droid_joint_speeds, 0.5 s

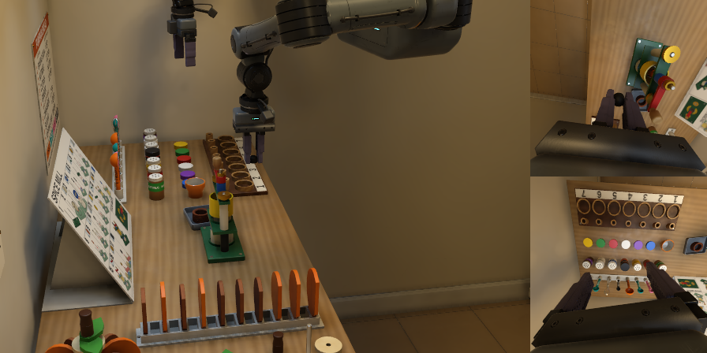R joints -13 120 -13 111 -55 19 117, 361 -534 344, 0 0 -100, 0 100 0, 94. L joints 89 6 -110 104 -71 -6 83, 365 -14 219, 0 0 -100, 97 -23 0, 19. Torso joints 674. Base. Camera 1014 1463 868, -38 -83 -40, -91 41 1

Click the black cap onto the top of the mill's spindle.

[0.00, 0.00, 0.00, 0.00, 0.00, 0.00, 0.00, 0.00, 0.24, 0.02, -0.09, -0.35, 0.09, 0.35, -0.35, 1.00, -0.001, 0.000, 0.000, 0.000]
